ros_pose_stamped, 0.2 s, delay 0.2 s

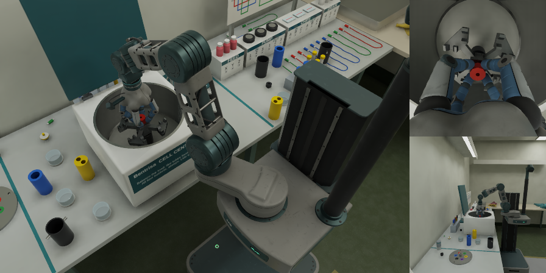R 166 -495 196, 0 0 -100, -62 -79 0, 27, tips 0 -23 156, 23 0 157, 0 23 156, -23 0 157. Base. Camera 494 269 1053, -40 -50 -77, -77 64 -1
pose: {position: {x: 0.1657, y: -0.4947, z: 0.1964}, orientation: {x: -0.945, y: 0.327, z: 0.002, w: 0.000}}
gripper: {position: 0.0272}
thumb: {thumb_x: 0.0000, thumb_y: -0.0230, thumb_z: 0.1562}
index: {index_x: 0.0227, index_y: 0.0000, index_z: 0.1567}
middle: {middle_x: 0.0000, middle_y: 0.0232, middle_z: 0.1564}
ring: {ring_x: -0.0229, ring_y: 0.0000, ring_z: 0.1569}
base: {forward: 0.0000, left: 0.0000, turn_left: 0.000}

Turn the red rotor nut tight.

pose: {position: {x: 0.1664, y: -0.4941, z: 0.1962}, orientation: {x: -0.945, y: 0.327, z: 0.002, w: 0.000}}
gripper: {position: 0.0125}
thumb: {thumb_x: 0.0000, thumb_y: -0.0086, thumb_z: 0.1496}
index: {index_x: -0.0033, index_y: 0.0000, index_z: 0.1417}
middle: {middle_x: 0.0000, middle_y: 0.0003, middle_z: 0.1435}
ring: {ring_x: 0.0031, ring_y: 0.0000, ring_z: 0.1419}
